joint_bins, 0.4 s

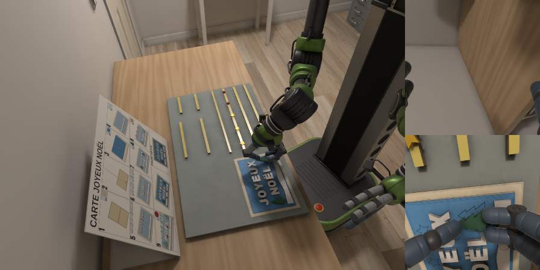R joints -42 17 96 -36 -90 -126, 509 71 31, 3 -1 -100, -94 34 -3, 20, tips 0 -19 129, 12 18 130, -12 19 131. L joints 35 -10 134 18 -99 -31, 492 371 144, 94 -5 -34, -34 2 -94, 126, tips 0 75 145, 12 -74 147, -12 -74 147. Torso joints 611. Base. Camera 869 469 776, -25 -61 -76, -88 47 -9

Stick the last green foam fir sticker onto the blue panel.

127 129 124 124 125 137 35 128 128 128 128 128 128 128 128 128 128 128 128 128 128 128 255 128 128 128 128 128 128 128 128 128 128 128 128 128
